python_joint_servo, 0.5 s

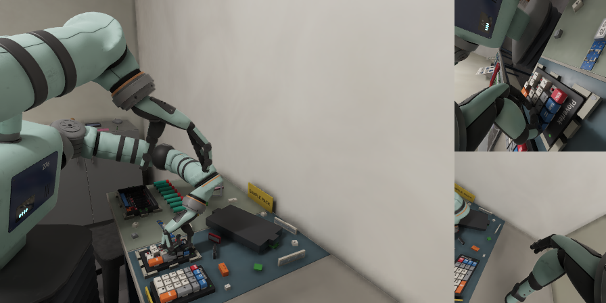R joints 130 83 -73 116 -120 108 -152, 480 -201 1139, 0 0 -100, 100 0 0, 81, tips 13 -10 103, 18 89 104, 3 90 105. L joints 81 33 -60 86 140 -97 -69, 464 -22 827, 12 -27 -96, 92 40 1, 5, tips 15 -26 91, 15 -50 92, 6 -38 54. Torso joints 153. Base. Camera 524 -631 1297, 9 95 -30, 100 -9 2
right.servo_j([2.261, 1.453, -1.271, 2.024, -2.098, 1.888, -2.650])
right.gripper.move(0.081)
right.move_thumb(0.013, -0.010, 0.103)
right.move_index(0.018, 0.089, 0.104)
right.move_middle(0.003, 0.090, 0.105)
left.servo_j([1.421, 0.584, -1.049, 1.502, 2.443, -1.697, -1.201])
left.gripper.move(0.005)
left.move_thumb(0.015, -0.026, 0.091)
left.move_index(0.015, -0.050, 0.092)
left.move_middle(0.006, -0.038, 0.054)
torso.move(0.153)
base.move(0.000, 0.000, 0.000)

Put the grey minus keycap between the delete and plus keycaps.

right.servo_j([2.262, 1.454, -1.271, 2.025, -2.097, 1.889, -2.651])
left.servo_j([1.454, 0.577, -1.067, 1.481, 2.471, -1.723, -1.170])
left.gripper.move(0.011)
left.move_thumb(0.014, -0.021, 0.090)
left.move_index(0.015, -0.056, 0.092)
left.move_middle(0.006, -0.037, 0.056)
